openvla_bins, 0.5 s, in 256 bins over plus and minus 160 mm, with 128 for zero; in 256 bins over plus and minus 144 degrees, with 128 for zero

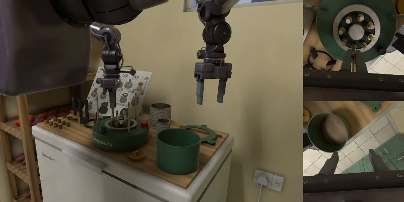R 194 -4 680, -2 97 25, 94 -7 34, 69. L -166 17 889, -2 97 25, -7 25 -97, 9. Base. Camera 407, 2 -97 -25

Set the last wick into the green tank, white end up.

128 128 128 128 128 128 160 127 128 129 128 128 128 17 128 128 128
